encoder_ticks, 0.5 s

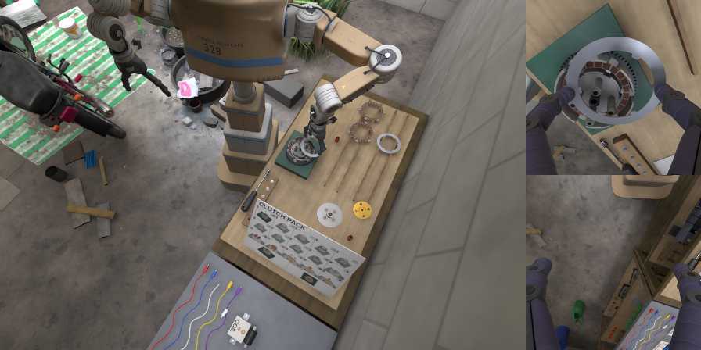R joints 143 27 -112 105 -84 46 71, 340 -228 1273, 0 0 -100, 0 100 0, 126, tips 0 -74 146, 0 74 147. L joints 90 65 -106 125 -77 -10 10, 280 377 976, 0 0 -100, 75 66 1, 85, tips 0 53 146, 0 -49 147. Torso joints 628. Base. Camera 861 304 1961, -37 -11 -92, -19 98 -4
3679,2354,778,3243,1093,2571,2861,126,0,-74,146,0,74,147,3071,2791,841,3467,1177,1936,2158,85,0,53,146,0,-49,147,628,0,0,2048

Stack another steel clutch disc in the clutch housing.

3678,2355,780,3246,1095,2569,2865,126,0,-74,146,0,74,147,3101,2683,782,3500,1213,1928,2276,71,0,38,146,0,-27,145,630,0,0,2048
